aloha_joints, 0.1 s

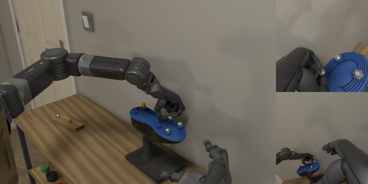R joints 38 38 -15 108 -76 53 -146, 463 -99 355, -21 95 -22, 93 27 25, 96, tips 15 -12 123, 21 106 124, 4 106 125, -13 107 122, -28 104 102. L joints 100 58 -97 96 67 -64 51, 565 321 205, -1 0 -100, -99 -12 1, 11, tips 17 -29 106, 17 -65 107, 6 -44 72, -10 -40 62, -22 -39 57. Torso joints 301. Base. Camera 246 -622 785, 20 88 -43, 97 -24 -6
[1.745, 1.016, -1.698, 1.673, 1.163, -1.113, 0.886, 0.11, 0.017, -0.029, 0.106, 0.017, -0.065, 0.107, 0.006, -0.044, 0.072, -0.010, -0.040, 0.062, -0.022, -0.039, 0.057, 0.663, 0.666, -0.261, 1.891, -1.330, 0.917, -2.555, 1.00, 0.015, -0.012, 0.123, 0.021, 0.106, 0.124, 0.004, 0.106, 0.125, -0.013, 0.107, 0.122, -0.028, 0.104, 0.102, 0.301, 0.000, 0.000, 0.000]

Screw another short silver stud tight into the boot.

[1.742, 0.907, -1.701, 1.672, 1.017, -1.410, 1.399, 0.11, 0.017, -0.029, 0.106, 0.017, -0.065, 0.107, 0.006, -0.044, 0.073, -0.010, -0.040, 0.064, -0.022, -0.039, 0.059, 0.664, 0.667, -0.261, 1.892, -1.330, 0.916, -2.554, 1.00, 0.015, -0.012, 0.123, 0.021, 0.106, 0.124, 0.004, 0.106, 0.125, -0.013, 0.107, 0.122, -0.028, 0.104, 0.102, 0.301, 0.000, 0.000, 0.000]
